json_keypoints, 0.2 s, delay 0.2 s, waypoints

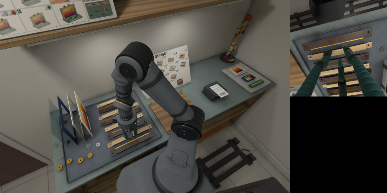R 367 63 62, 0 0 -100, -51 86 0, 47. Base. Head -26 50. Camera 10 136 828, 58 -28 -77, -43 -90 0
{"arm": {"points": [367.4, 63.3, 182.3, 384.0, 34.6, 62.2, 349.9, 92.0, 62.3]}, "base": [0.0, 0.0, 0.000], "head": [-0.447, 0.879]}

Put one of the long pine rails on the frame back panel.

{"arm": {"points": [366.7, 61.8, 174.6, 383.6, 33.4, 54.5, 349.5, 90.8, 54.7]}, "base": [0.0, -0.3, 0.000], "head": [-0.433, 0.881]}
